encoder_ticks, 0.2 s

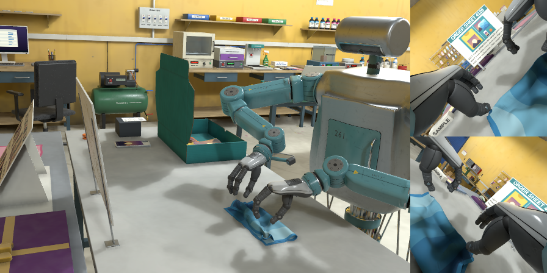R joints 84 41 -107 126 1 -75 99, 509 -109 71, 40 7 -91, 90 14 41, 47, tips 15 16 124, 21 78 125, 4 77 125. L joints 59 36 -72 112 7 -54 61, 552 50 71, 39 -19 -90, -82 38 -43, 38, tips 15 -20 124, 21 -73 125, 4 -73 125. Torso joints 278. Base. Camera 1287 769 568, -56 -78 -27, -82 57 5
3006,2516,830,3478,2064,1198,3169,47,15,16,124,21,78,125,4,77,125,2714,2452,1224,3323,2125,1437,2739,38,15,-20,124,21,-73,125,4,-73,125,278,0,0,2048

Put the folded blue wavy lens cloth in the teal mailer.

3043,2525,843,3483,2141,1236,3124,47,15,16,124,21,78,125,4,77,125,2749,2460,1228,3335,2191,1410,2715,38,15,-20,124,21,-72,125,4,-73,125,278,0,0,2048
